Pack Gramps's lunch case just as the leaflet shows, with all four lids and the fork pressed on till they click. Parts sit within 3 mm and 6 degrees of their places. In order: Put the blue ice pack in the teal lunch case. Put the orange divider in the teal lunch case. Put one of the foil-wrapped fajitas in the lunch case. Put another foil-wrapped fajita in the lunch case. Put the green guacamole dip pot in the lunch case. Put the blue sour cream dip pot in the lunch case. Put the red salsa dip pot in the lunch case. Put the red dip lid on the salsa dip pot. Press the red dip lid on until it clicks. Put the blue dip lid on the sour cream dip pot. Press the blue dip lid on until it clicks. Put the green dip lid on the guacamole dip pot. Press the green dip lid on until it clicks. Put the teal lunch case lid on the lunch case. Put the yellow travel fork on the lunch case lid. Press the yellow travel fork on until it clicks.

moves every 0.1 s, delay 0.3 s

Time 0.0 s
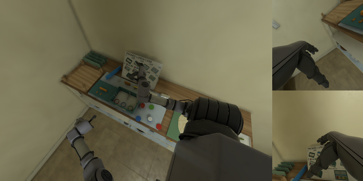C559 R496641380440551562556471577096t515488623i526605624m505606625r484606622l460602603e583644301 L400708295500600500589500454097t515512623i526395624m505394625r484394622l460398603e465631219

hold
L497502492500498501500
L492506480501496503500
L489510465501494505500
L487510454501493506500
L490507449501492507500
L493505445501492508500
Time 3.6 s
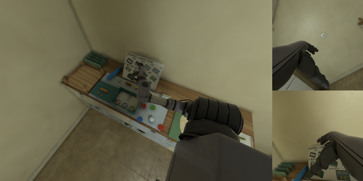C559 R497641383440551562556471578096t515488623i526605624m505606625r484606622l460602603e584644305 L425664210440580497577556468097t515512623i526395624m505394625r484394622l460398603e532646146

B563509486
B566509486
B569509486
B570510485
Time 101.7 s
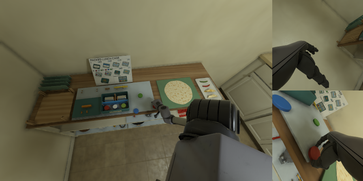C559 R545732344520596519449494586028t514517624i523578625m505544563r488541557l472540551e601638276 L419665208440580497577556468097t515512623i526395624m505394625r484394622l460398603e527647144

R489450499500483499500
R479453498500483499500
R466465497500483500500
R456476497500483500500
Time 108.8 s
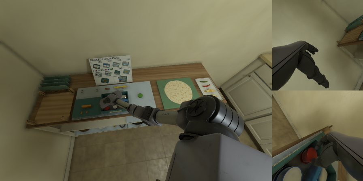C559 R426717336480596520411491455017t515523624i522567625m505543575r489540566l473538560e517647294 L419665208440580497577556468097t515512623i526395624m505394625r484394622l460398603e527647144

R500505500t500508499i499493498m500500497
R501507499t501509498i499493498m500500497r500500497l500500497
R501509499t501510498i499493498m500500497r500500497l500500498
R501510498t502511497m500500497l500500498
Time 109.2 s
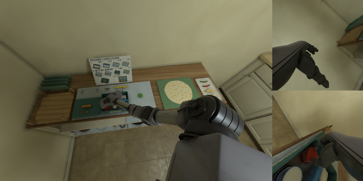C559 R426718337480596520411490455015t514524624i522563625m505544572r489540564l473538558e516646294 L419665208440580497577556468097t515512623i526395624m505394625r484394622l460398603e527647144

R500500499500500500500t502512498i500494499m500500497r500500497l500500498
R501500498m500500497l500500498
Rm500500497r500501497l500501498
Rm500500497l500501498
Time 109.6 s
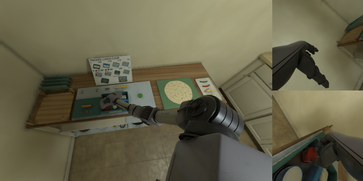C559 R426719337480596521411491455013t514524624i522560623m505544569r489540561l473538555e516646294 L419665208440580497577556468097t515512623i526395624m505394625r484394622l460398603e527647144

Rm500500497r500501498l500501498
Rm500501498r500501498
Rt501500501i501510503m500500504r500500503l500500503
R500492497t501499501i501511503m500500511r500499509l500499508
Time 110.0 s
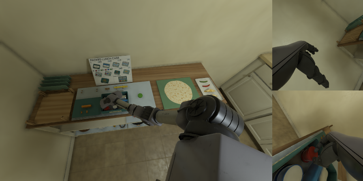C559 R427718337480596521411491455007t514527624i521555623m505544565r488541558l473539553e517647294 L419665208440580497577556468097t515512623i526395624m505394625r484394622l460398603e527647144

R502480497t502501501i501508502
R516475498501499501500t501498500i500505500
R534476498503499501500t500494500i500507500r500500502
R548487497503499501500t500491500i501509500
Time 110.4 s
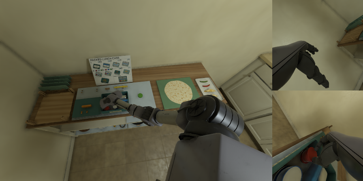C559 R427716336480596520411491455012t515527625i522564626m505543571r489540563l473538557e517647293 L419665208440580497577556468097t515512623i526395624m505394625r484394622l460398603e527647144

R552495496503499501500t500489500i501511500
R554499496503498502500t500489500i501511500
R556501496503498502500t500491500i501509500
R554501497503498502500
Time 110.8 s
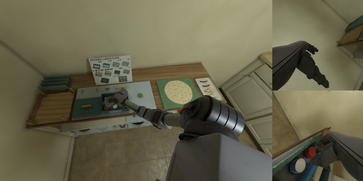C559 R441708335478595524412491454023t515520625i523573626m505544574r489540566l473538560e533653290 L419665208440580497577556468097t515512623i526395624m505394625r484394622l460398603e527647144

R555501496503499501500
R554501496503499501500
R554501496503499502500
R552507497503498502500
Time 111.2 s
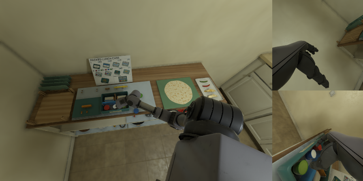C559 R464707334475593528413491451038t515510625i524583626m505544574r489540566l473538560e559654289 L419665208440580498577556468097t515512623i526395624m505394625r484394622l460398603e527647144

R550515496503498502500
R539526497503499502500
R525536498503499501500
R512537499502499501500
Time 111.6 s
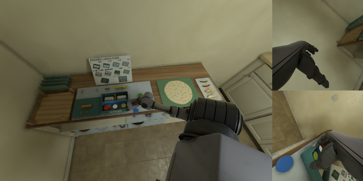C559 R487709332472591532414491449039t515510625i524583626m505544574r489540566l473538560e584646292 L419665208441580498577556468097t515512623i526395624m505394625r484394622l460398603e527647144

R504530500
R501519500
hold
hold
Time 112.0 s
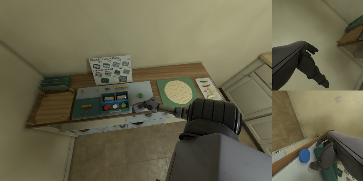C559 R496723332470589535415491448039t515510625i524583626m505544574r489540566l473538560e590643290 L419665208440580497577556468097t515512623i526395624m505394625r484394622l460398603e527647144

hold
hold
hold
hold
R501501500
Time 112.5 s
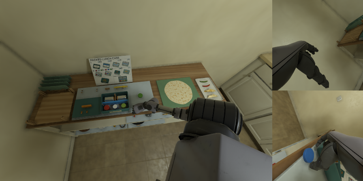C559 R496726332470589535415491448039t515510625i524583626m505544574r489540566l473538560e588644290 L419665208440580497577556468097t515512623i526395624m505394625r484394622l460398603e527647144

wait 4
R500503499
R500505499
R500506499
R500505500
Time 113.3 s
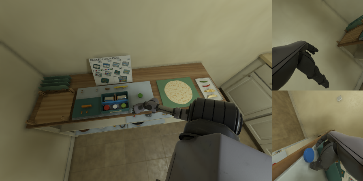C559 R496726332470589535415491448039t515510625i524583626m505544574r489540566l473538560e588644290 L419665208440580497577556468097t515512623i526395624m505394625r484394622l460398603e527647144

R500505501501500500500
R500505501
R500506500
R500506500
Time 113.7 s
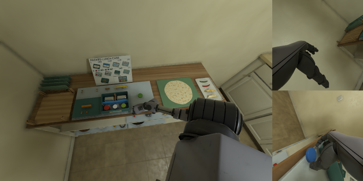C559 R496729331470589535415491448039t515510625i524583626m505544574r489540566l473538560e587645289 L419665208440580497577556468097t515512623i526395624m505394625r484394622l460398603e527647144

R500506500
R500505500
R500500500
Rt501499500
